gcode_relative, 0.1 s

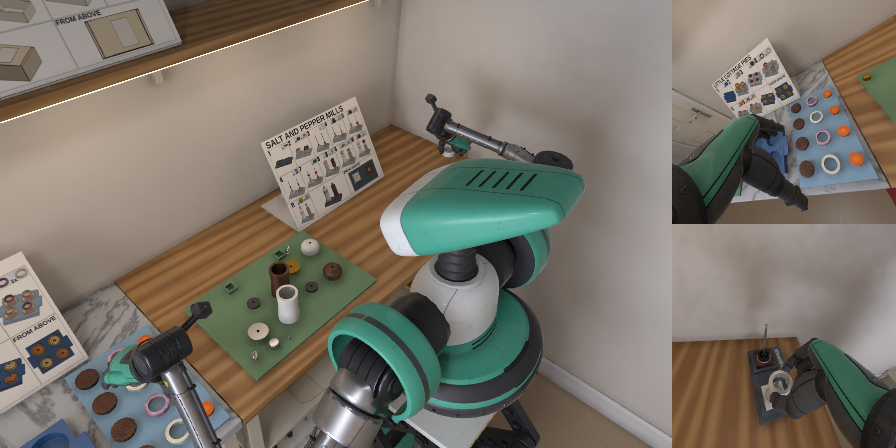R 437 -642 181, 36 -23 -90, -51 -86 1, 20, tips 15 22 124, 15 69 125, 7 45 63, -10 43 56, -22 42 51. L 342 480 239, 0 0 -100, -96 -26 0, 96, tips 15 12 123, 21 -106 124, 4 -106 125, -13 -107 122, -28 -104 102. Base. Camera -231 600 1037, 52 -55 -65, -73 -69 0

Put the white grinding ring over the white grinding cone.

T1 G91 G1 X-1.6 Y-2.3 Z-0.7 A0.0 B0.0 C0.0 S4.5
